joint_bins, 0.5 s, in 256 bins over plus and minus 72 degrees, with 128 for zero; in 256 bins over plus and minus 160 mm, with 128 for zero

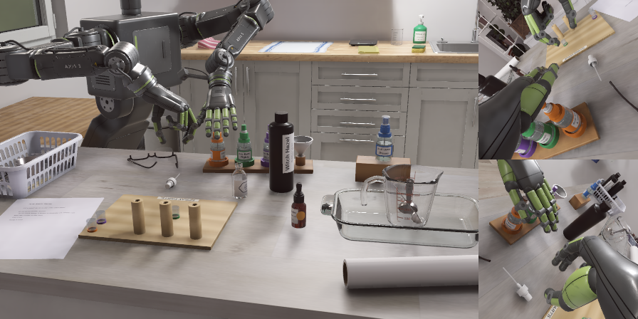R joints 95 77 -91 102 104 -58 -20, 472 -341 130, 0 0 -100, 74 67 0, 37, tips 15 21 124, 24 74 125, 6 72 125, -10 40 66, -21 39 59. L joints 106 3 -116 95 61 -31 62, 458 -162 81, 9 -11 -99, -56 81 -15, 29, tips 56 -104 74, 27 -143 97, 5 -153 102, -17 -145 97, -40 -122 85. Torso joints 424. Base. Camera 1344 -1301 512, -55 77 -32, 82 57 -3

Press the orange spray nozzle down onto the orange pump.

119 136 128 98 144 127 92 94 128 130 128 128 126 128 128 126 128 128 128 128 128 128 128 124 125 126 125 122 129 131 78 128 128 128 128 128 128 128 128 128 128 128 128 128 128 128 130 128 128 128
